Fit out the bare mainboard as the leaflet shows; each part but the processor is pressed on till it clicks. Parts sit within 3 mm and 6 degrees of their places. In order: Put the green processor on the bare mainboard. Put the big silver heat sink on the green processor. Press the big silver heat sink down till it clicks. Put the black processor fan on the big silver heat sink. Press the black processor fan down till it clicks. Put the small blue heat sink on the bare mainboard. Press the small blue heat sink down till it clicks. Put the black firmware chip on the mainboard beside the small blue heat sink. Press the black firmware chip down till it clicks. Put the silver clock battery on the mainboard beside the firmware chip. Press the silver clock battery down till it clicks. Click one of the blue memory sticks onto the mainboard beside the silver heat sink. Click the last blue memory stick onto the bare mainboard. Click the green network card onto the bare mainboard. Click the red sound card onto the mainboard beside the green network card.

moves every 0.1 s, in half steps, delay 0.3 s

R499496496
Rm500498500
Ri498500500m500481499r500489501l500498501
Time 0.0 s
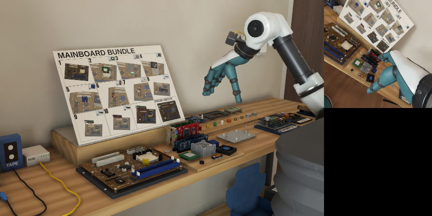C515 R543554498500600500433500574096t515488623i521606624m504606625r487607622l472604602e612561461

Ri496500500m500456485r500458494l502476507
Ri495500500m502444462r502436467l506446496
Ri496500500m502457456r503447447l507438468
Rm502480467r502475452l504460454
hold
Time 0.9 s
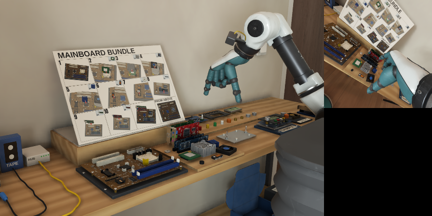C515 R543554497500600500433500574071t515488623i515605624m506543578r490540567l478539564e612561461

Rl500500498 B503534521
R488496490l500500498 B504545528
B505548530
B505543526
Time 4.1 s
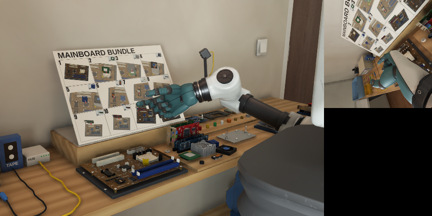C515 R488552481408485463462563568038t515510624i515583626m506543575r490540566l479539559e603568437

R526500544424536548500
R531502544424536548500
R533504544426534548500
R534502543426534550500
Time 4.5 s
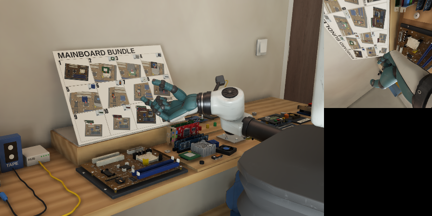C515 R493550492416446506452578540038t515510624i515583626m506543575r490540566l479539559e603572427

R537504544426534554500
R538504542430532553500
R534504537438530548500
R530500530451526541500
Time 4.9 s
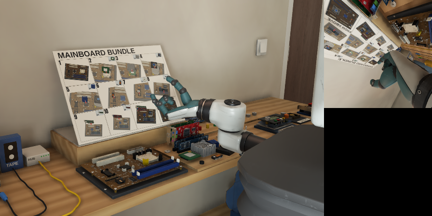C515 R502551504445437555431571513038t515510624i515583626m506543575r490540566l479539559e599574418

R527498527457524539500e465502472
R528502526450526543500e462500476
R532506529439530549500e463498486
R536508530433534556500
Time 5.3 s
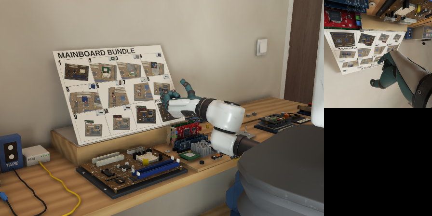C515 R510553512476452585413550504038t515510624i515583626m506543575r490540566l479539559e593575413

R535510526431534557500
R532514518429534557500
R527518511427534556500
R519520500426532554500
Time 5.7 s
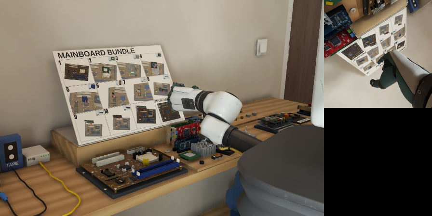C515 R518558519508492599402517509038t515510624i515583626m506543575r490540566l479539559e586574411

R512520492430530553500
R507514489450522537500
R504504494478510514500
R501498497494502502500
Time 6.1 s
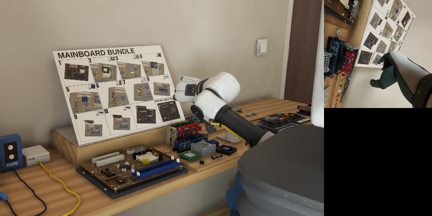C515 R523565519521548585405488530038t515510624i515583626m506543575r490540566l479539559e580573415

hold
hold
hold
hold
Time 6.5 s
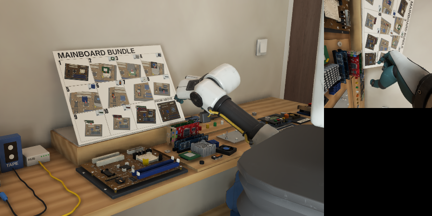C515 R523566519521558579408485536038t515510624i515583626m506543575r490540566l479539559e580572417

R501494496
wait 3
R498506488474510518500
R498516477447520536500
R495514468430526542500
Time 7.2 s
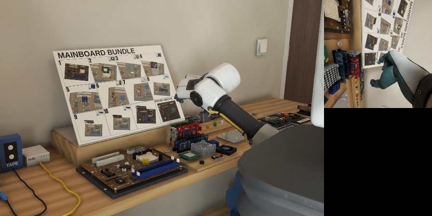C515 R523566518521557579408485536038t515510624i515583626m506543575r490540566l479539559e579572417

R495512462427528539500
R493506451425530535500
R494506449430528529500
R496528455442524523500
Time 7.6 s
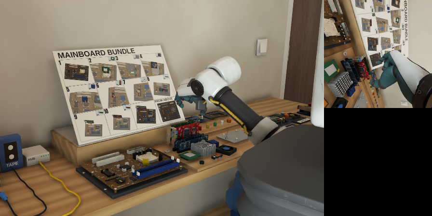C515 R522570513514585550418481554038t515510624i515583626m506543575r490540566l479539559e578570423

R499560467458516513500
R501592480479508506500
R501602491
R501590496
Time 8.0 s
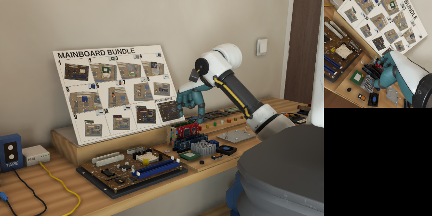C515 R521576502501600507432495573038t515510624i515583626m506543575r490540566l479539559e580569428

R499560498500500500500
R499530498
hold
hold
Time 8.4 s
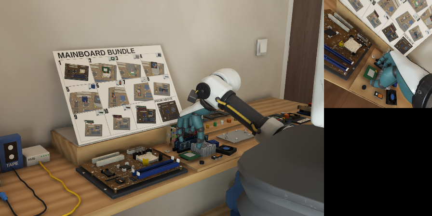C515 R521594501499600501434499575038t515510624i515583626m506543575r490540566l479539559e585572424

hold
R499506496
R498516494
R499520496
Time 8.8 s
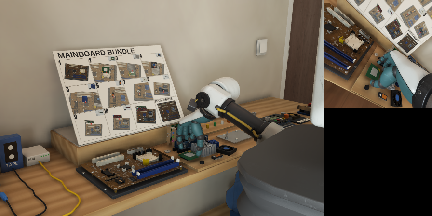C515 R521597501499600500434499575038t515510624i515583626m506543575r490540566l479539559e585572423

R499514498
R499508498
hold
hold
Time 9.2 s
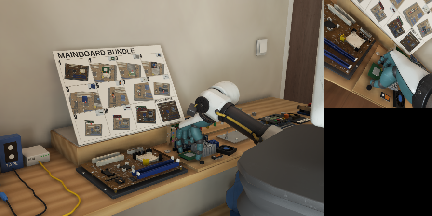C515 R521601500499600501434499575038t515510624i515583626m506543575r490540566l479539559e586572422

hold
hold
Rt501506500i500495500
hold
hold
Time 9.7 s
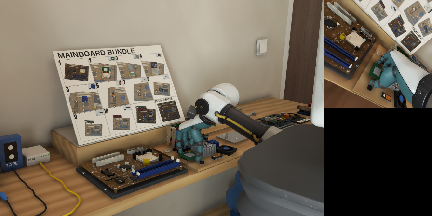C515 R521601500500600501434499575038t515510624i515583626m506543575r490540566l479539559e586572422

Rt500505500i500495500
Ri500495500
Rt500499500i500495500
Rt500502500i500498500
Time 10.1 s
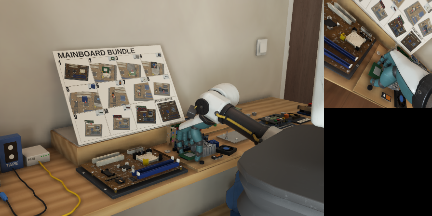C515 R521601500500600500434499575032t515514624i515579626m506543575r490540566l479539559e586572422

Rt500507499i500494499m500500498r500500498l500500499
Rt501512498i501490498m500500497r500500497l501500497
Rt501513498i501489498m500500497
R499492498t501513498i501488498m500500497r500500497
R499478498m500500497r500500497l501501498
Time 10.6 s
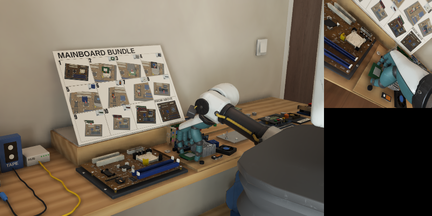C515 R521601500499600501434499575029t515515624i515575625m506544573r490540565l479539558e586572422

R499464498503490501500m500500497l501501498
R501458497503470501500m500500497r500500497l500500498
R501454497500452500500m500500497r500500497l500500498
R500454500500442500500
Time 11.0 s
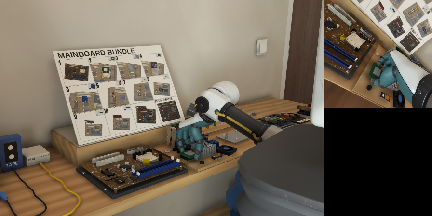C515 R520599500499600501434499575029t515516624i515575625m506544570r490540562l479540556e585572422

R499454498500440500500t500512499m500500497r500501497l500501498
R499454498500442500500
R499454498498442501500m501500497l500501498
R499454498498442501500
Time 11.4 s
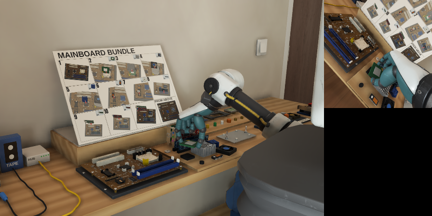C515 R521590500499600501410498544029t515516624i515575625m506544566r490540559l479540553e591569434

R501454497498442501500m500501498r500501499l500501499
R501454497500442500500
R499460498500450500500
R499476496500472500500m500501500r499502499
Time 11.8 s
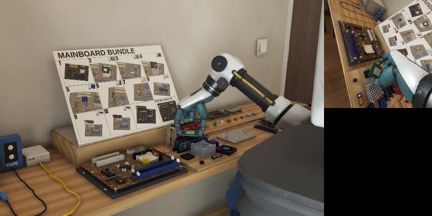C515 R521581500499600500400499505029t515516624i515575625m507544563r490541557l478541551e593563446

hold
hold
R501496497498500501500
hold
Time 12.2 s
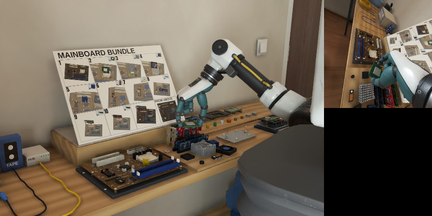C515 R521576500499600500402499482029t515516624i515575625m506545562r490542556l478542551e592559452

R499496498500500500500
hold
hold
hold
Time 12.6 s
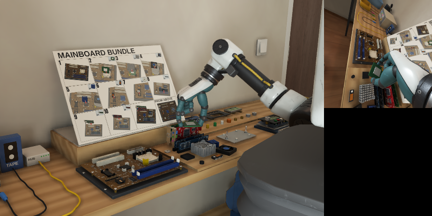C515 R521576500499600500402498481030t515516624i515575625m506545563r490543556l478542551e592558452

hold
B500500501
B499497507
B499492516
B498486526
B498482536
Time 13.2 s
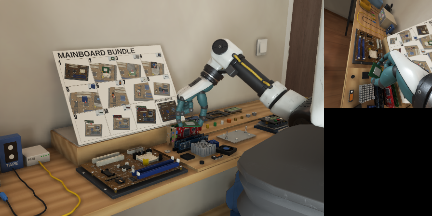C515 R520576500499600500402499481030t515516624i515575625m506545563r490543556l478542551e592558452

B497477545
B497474552
B497470559
B497467566
